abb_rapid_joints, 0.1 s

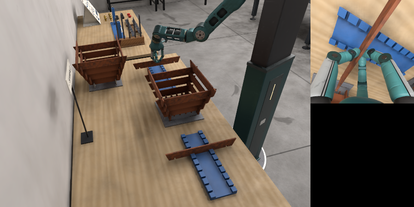R joints -33 31 61 -34 -69 -121, 540 233 92, 0 0 -100, -94 35 0, 1, tips 0 -13 152, 5 3 151, -6 3 149. Torso joints 748. Base. Camera -650 1035 851, 66 -42 -62, -57 -82 -5
MoveAbsJ [-33.2,31.3,60.8,-33.6,-69.2,-120.6], vmax, fine, tool0;
g_MoveTo 0.5;
Set_thumb [0.0,-13.4,152.2];
Set_index [5.0,2.9,151.3];
Set_middle [-5.6,3.2,149.5];
Set_torso [747.5];
Set_base [0.0,0.0,0.0];

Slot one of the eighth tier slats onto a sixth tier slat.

MoveAbsJ [-33.2,31.3,62.0,-33.3,-70.3,-121.4], vmax, fine, tool0;
g_MoveTo 25.1;
Set_thumb [0.0,12.9,135.6];
Set_index [-22.7,-13.0,125.6];
Set_middle [20.2,-11.7,127.6];
